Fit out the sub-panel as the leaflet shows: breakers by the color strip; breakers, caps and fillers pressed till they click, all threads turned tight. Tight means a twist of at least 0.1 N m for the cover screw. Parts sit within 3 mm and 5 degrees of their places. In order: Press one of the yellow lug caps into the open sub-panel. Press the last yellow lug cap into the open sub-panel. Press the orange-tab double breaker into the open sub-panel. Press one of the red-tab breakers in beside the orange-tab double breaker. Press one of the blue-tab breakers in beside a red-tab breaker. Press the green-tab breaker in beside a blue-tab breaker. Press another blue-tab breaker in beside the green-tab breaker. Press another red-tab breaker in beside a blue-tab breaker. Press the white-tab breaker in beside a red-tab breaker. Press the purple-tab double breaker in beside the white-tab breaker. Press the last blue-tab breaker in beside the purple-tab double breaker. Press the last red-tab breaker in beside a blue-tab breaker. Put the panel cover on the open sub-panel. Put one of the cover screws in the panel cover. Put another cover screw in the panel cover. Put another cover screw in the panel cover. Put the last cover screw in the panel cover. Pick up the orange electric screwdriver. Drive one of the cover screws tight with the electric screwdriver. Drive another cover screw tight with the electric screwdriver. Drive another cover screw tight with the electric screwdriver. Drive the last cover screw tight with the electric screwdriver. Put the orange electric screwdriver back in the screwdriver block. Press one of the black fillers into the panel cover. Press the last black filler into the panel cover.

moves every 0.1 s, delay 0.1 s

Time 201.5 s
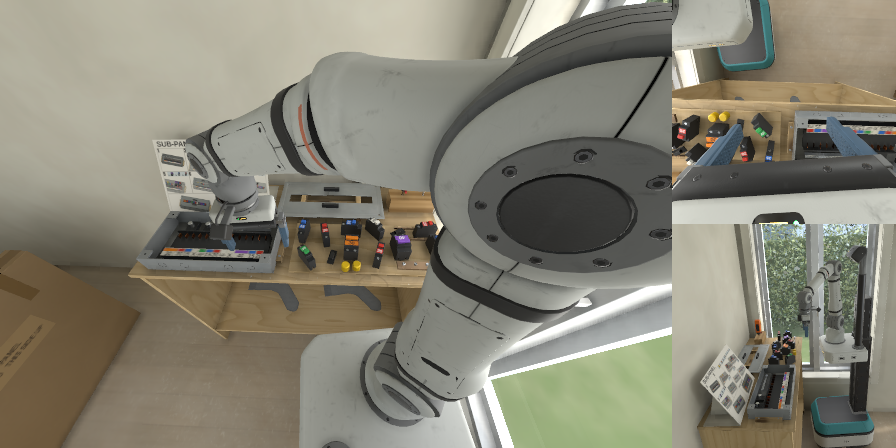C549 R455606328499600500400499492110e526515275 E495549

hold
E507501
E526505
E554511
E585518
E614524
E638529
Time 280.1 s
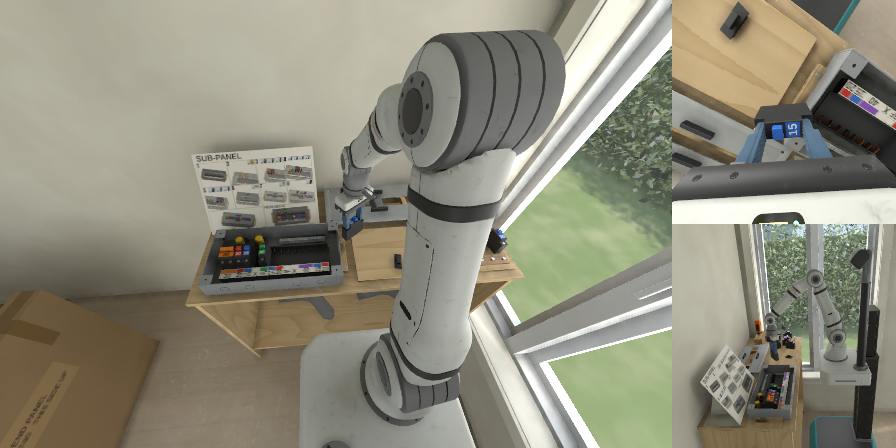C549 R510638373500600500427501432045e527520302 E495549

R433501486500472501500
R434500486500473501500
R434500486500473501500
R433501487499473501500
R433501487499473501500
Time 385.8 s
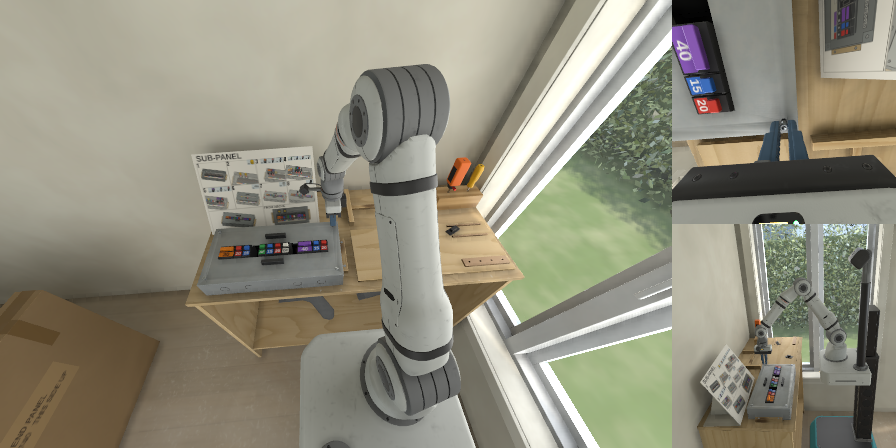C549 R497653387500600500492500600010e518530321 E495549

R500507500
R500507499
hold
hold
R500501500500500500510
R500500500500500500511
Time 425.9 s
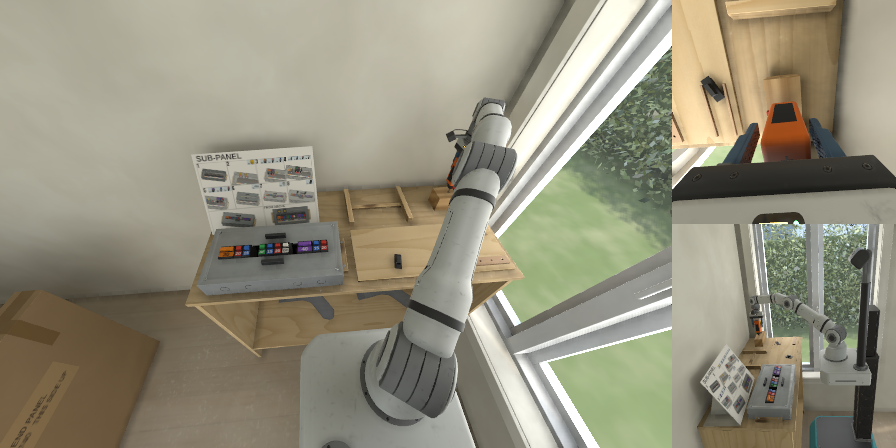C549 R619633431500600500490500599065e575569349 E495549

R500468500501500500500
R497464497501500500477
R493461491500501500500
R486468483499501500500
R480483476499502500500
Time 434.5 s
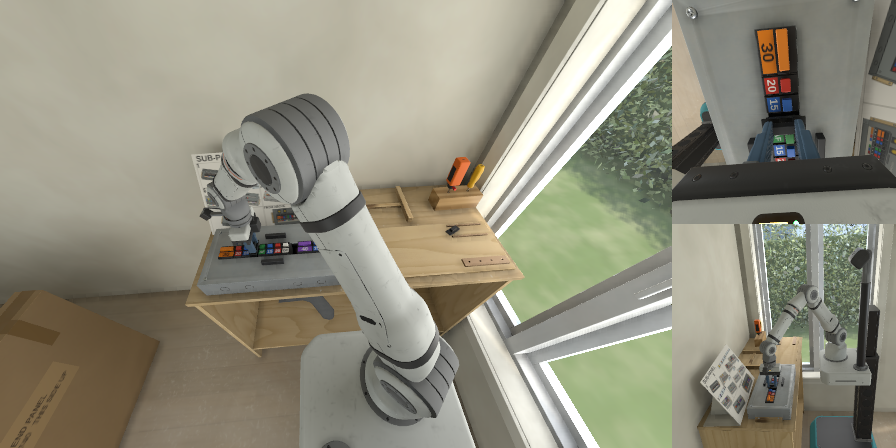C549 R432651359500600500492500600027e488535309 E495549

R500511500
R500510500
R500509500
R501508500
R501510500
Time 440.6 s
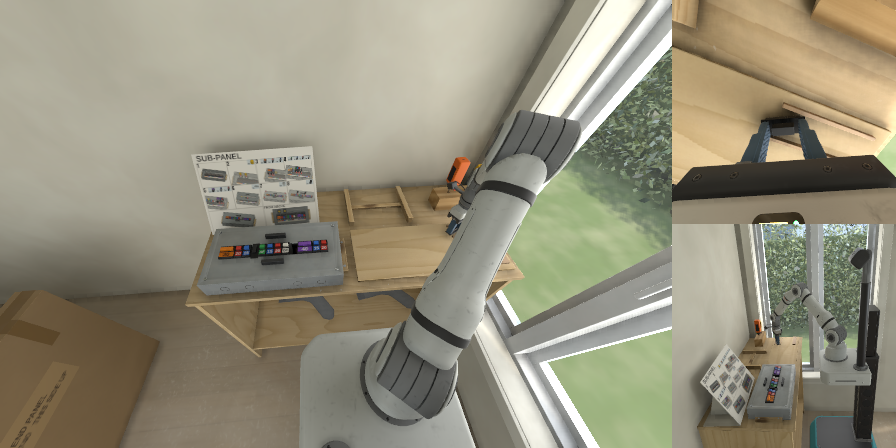C549 R614668390500600500586500552037e575548332 E495549

R500500500500501500479
hold
R500500500500500500500
hold
hold
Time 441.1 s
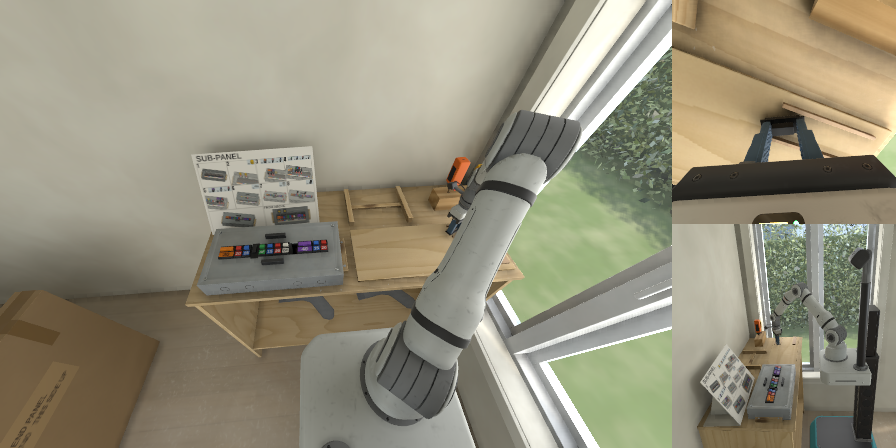C549 R614668390500600500586500551027e575548332 E495549

hold
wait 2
R499494500
R498486499
R493472498500498500500
R485462497500496500500
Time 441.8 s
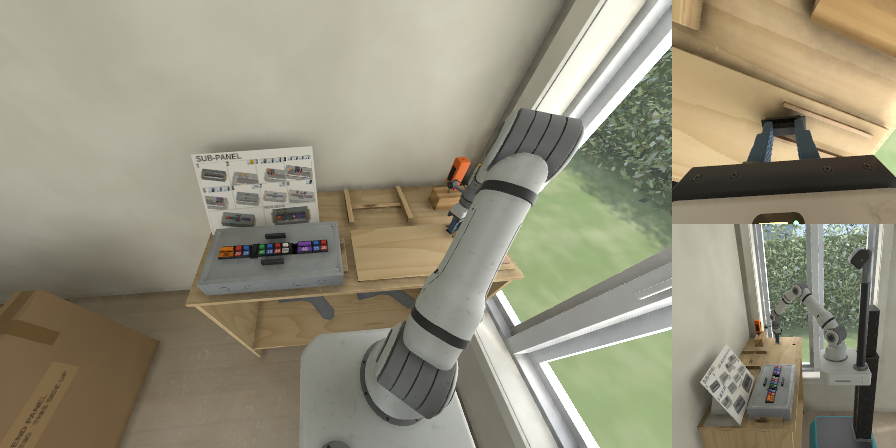C549 R614665390500600500586500552027e573545329 E495549

R468459493500493500500
R454463490500491500500
R443472488500488501500
R439482487499487501500
R436491487499486501500
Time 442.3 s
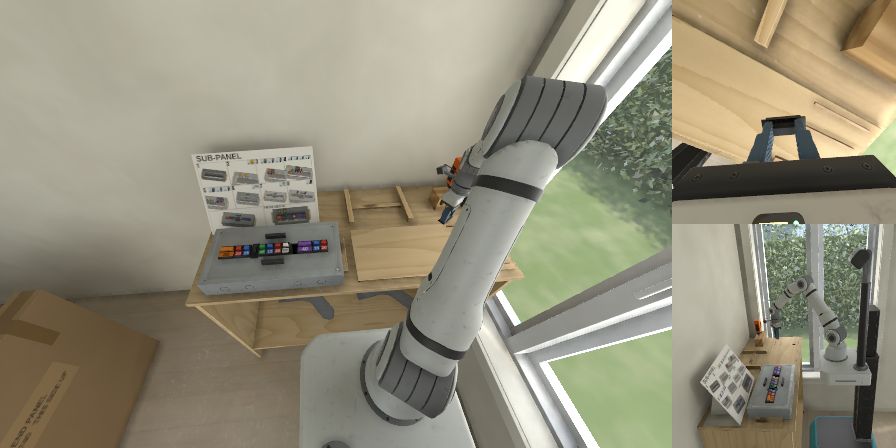C549 R596647387501600501578499563027e560532320 E495549

R435495487500486501500
R435498486500486500500
R435500486500486500500
R435500487500486501500
R435500487499486501500
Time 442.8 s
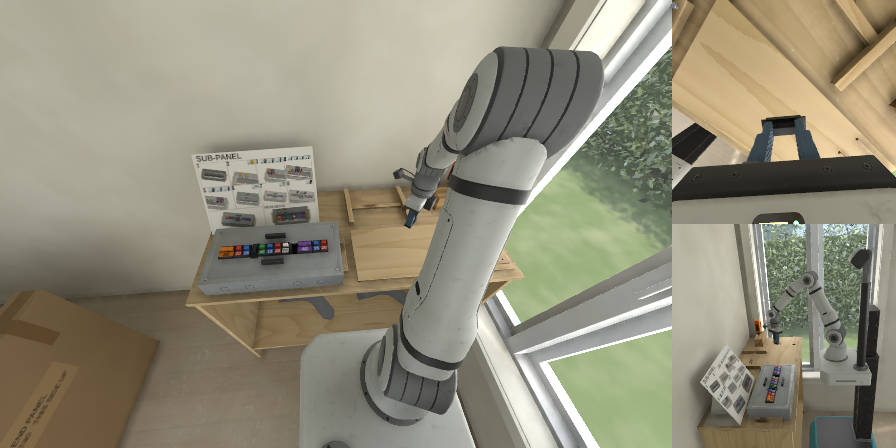C549 R561644380501600500559499580027e544524311 E495549

R435500487499486501500
R435501487500486501500
R435501487500486501500
R435500487500486501500
R434500488500486501500
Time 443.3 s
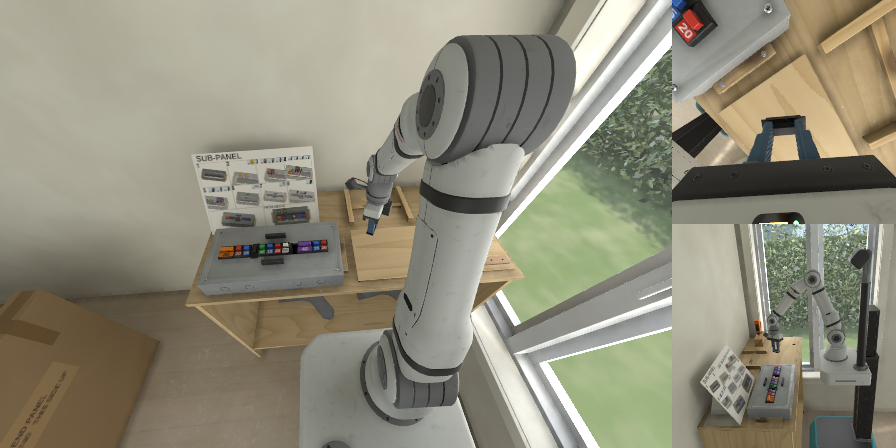C549 R527645373501600500537500593027e531521305 E495549

R434500487500486501500
R435500487500486501500
R435500488500486501500
R434501488499486501500
R435501488499486500500
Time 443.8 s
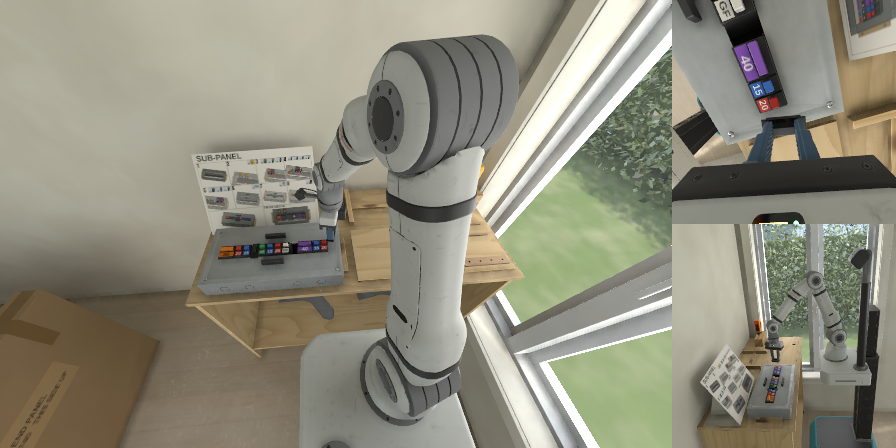C549 R492644367500600501512499599027e519522303 E495549

R442501489500488500500
R452503491500490501500
R469507495500494501500
R484509498500497501500
R494507500
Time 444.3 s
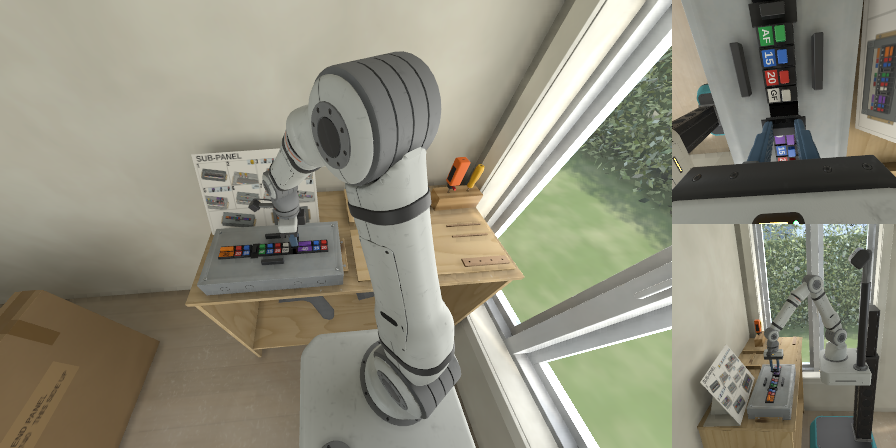C549 R465646361501600500493500600027e507525305 E495549

R498502500
hold
hold
R500504500
R501508501
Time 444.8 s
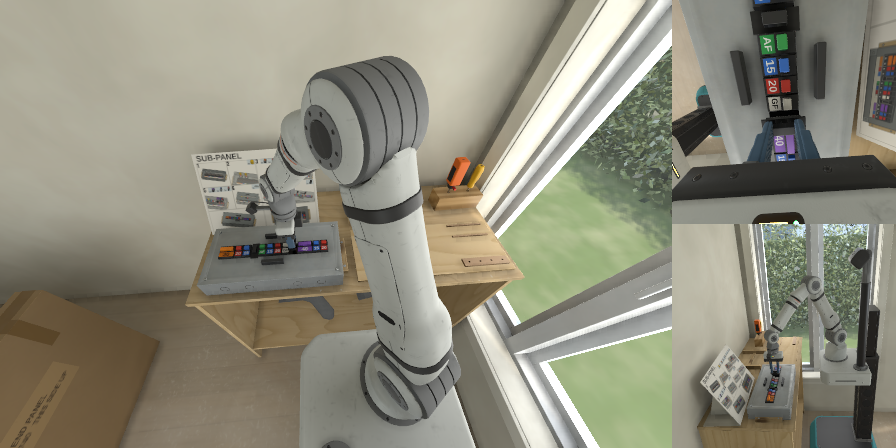C549 R464648361500600500492500600027e506526306 E495549

R501511501
R501511500
R500511499
R500511499
R500511500
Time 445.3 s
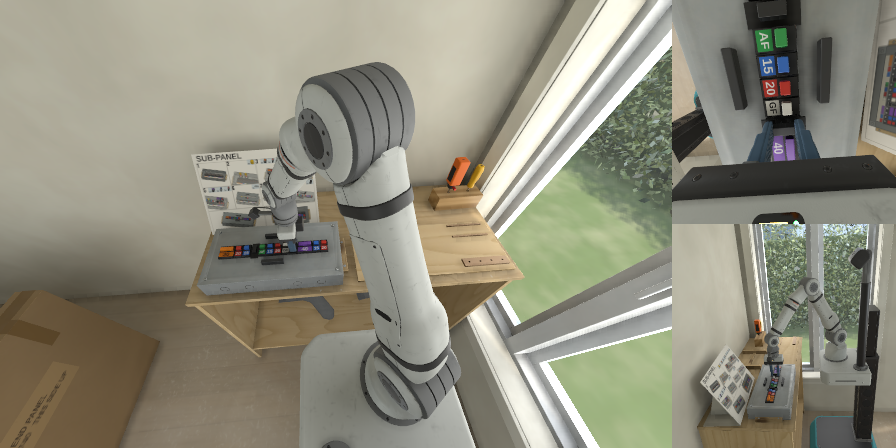C549 R464653361500600500492500600027e504528309 E495549

R500510500
R500508500
R500510500
hold
hold
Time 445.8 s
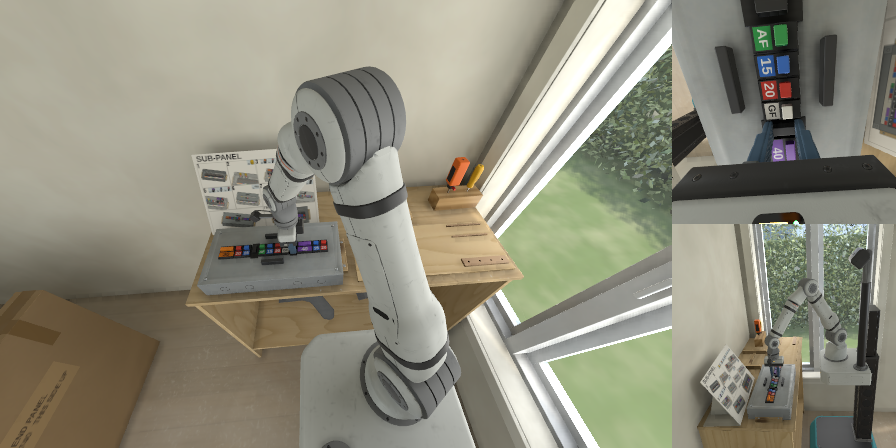C549 R464656362500600501492499600027e502529311 E495549

R500505500499500500510
R500501500499500500512
R500500500
R500499500
hold
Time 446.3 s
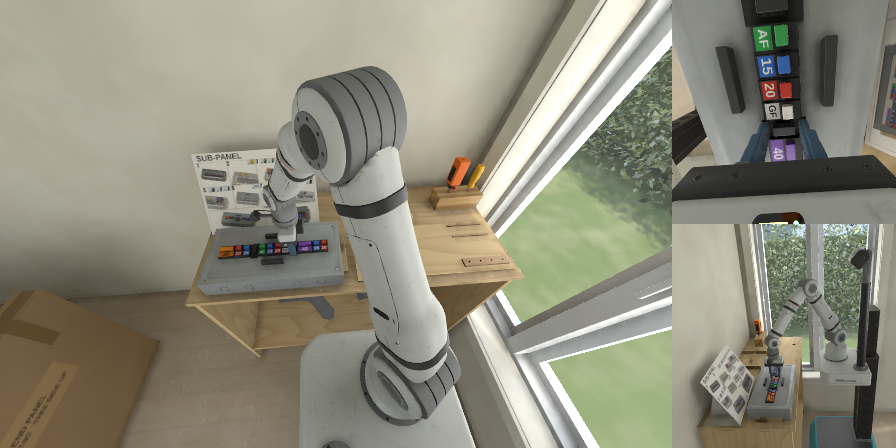C549 R464656361500600500492500600039e503529310 E495549

hold
R500495500
R500488500
R501478499
R502469497500500500540
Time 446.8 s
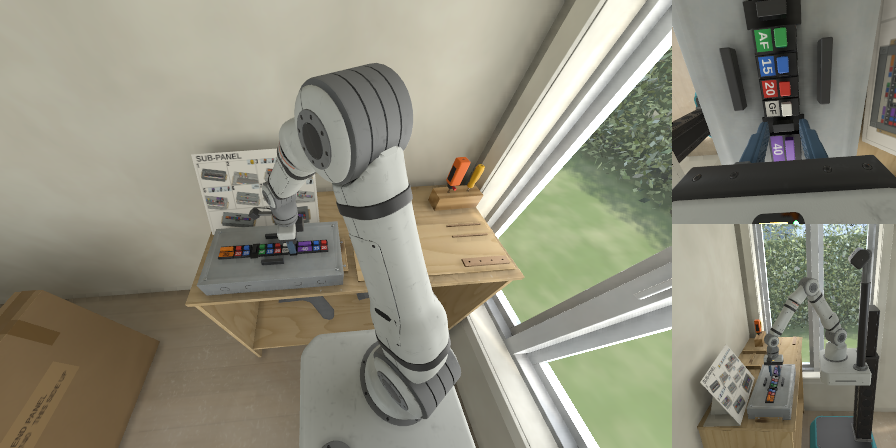C549 R464652361500600500492500600039e504528309 E495549

R506463492500500500540
R511461486500500500540
R513463483500500500540
R512469484500500500537
R509478488
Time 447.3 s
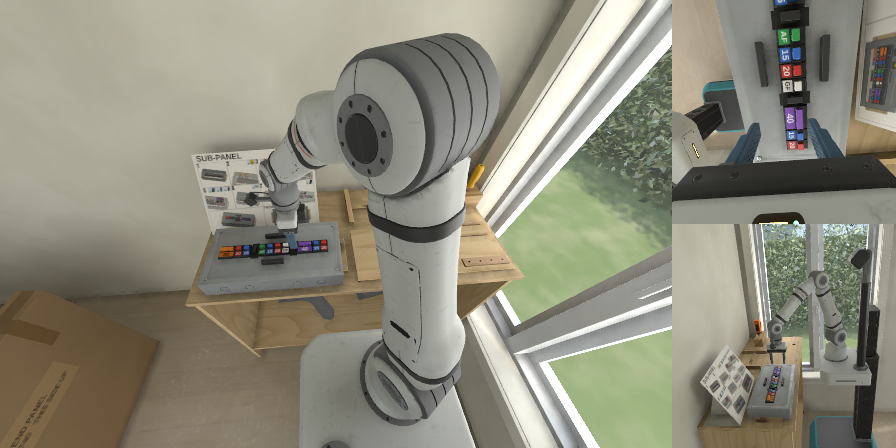C549 R468633356500600500492500600066e513521296 E495549

R506487493
R503494497
hold
hold
hold
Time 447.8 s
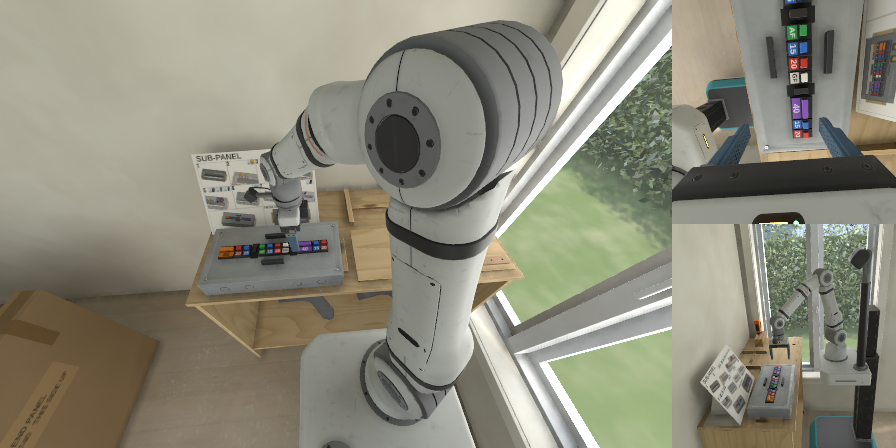C549 R471628353500600500492500600090e518518290 E495549

hold
hold
hold
hold
hold
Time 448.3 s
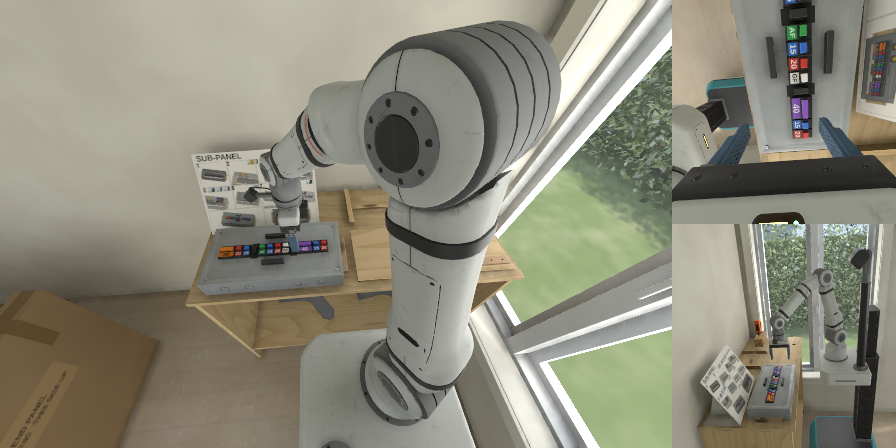C549 R471628353500600500492500600090e518518290 E495549

done
